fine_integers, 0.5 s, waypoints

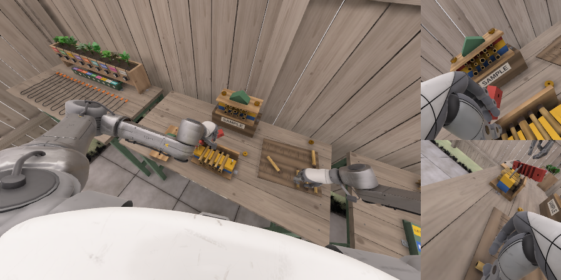R 421 -405 44, 0 0 -100, 19 98 0, 7, tips 17 34 122, 18 68 124, 7 47 80, -11 44 71. L 496 80 201, 3 -3 -100, -96 28 -4, 11, tips 16 -37 134, 26 -64 136, 7 -65 135, -11 -43 71. Base. Camera 125 12 771, 55 11 -83, 19 -98 0
42092,-40477,4374,-3022,-31257,-34,734,1687,3368,12244,1808,6774,12392,651,4670,7967,-1068,4356,7101,49573,8027,20056,-18853,25020,-624,1134,1628,-3685,13427,2569,-6429,13550,715,-6451,13543,-1072,-4307,7095,0,0,0

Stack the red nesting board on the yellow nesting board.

42091,-40449,4387,-3021,-31259,-34,626,1709,3400,12242,1862,6734,12373,640,4686,7995,-1067,4368,7093,49135,10122,21313,-21580,23581,-3516,1850,1552,-3334,13427,2572,-6787,13557,714,-6802,13544,-1074,-4306,7105,2,-12,2
